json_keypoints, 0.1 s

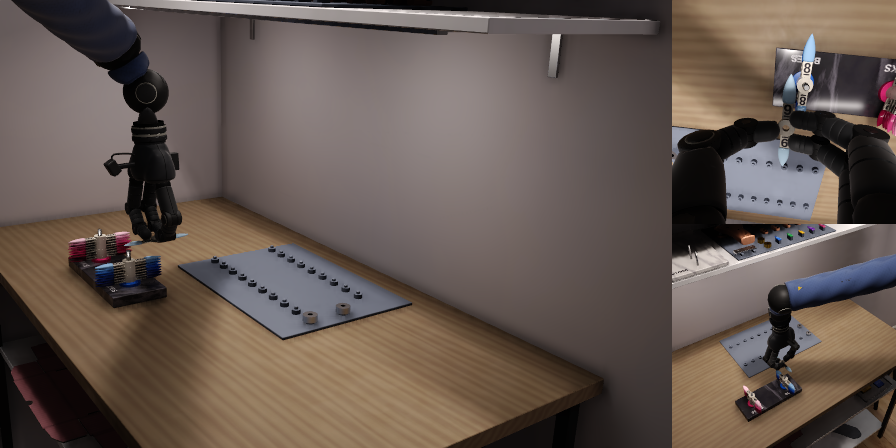R 561 -640 106, -3 -6 -100, 59 81 -6, 9, tips 0 -17 158, 15 15 160, -15 16 160. Base. Camera -592 -1293 534, 92 26 -29, 28 -96 3
{"arm": {"points": [564.3, -633.0, 225.6, 552.6, -652.2, 106.8, 569.9, -628.4, 104.9], "thumb": [0.0, -16.5, 158.4], "index": [15.2, 15.2, 160.1], "middle": [-15.2, 15.5, 160.0]}, "base": [0.0, 0.0, 0.000]}

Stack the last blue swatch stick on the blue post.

{"arm": {"points": [546.5, -599.9, 219.4, 536.5, -613.9, 100.3, 548.1, -597.7, 99.0], "thumb": [0.0, -11.2, 155.3], "index": [15.2, 10.3, 157.8], "middle": [-15.2, 10.5, 157.7]}, "base": [0.1, 0.0, 0.000]}
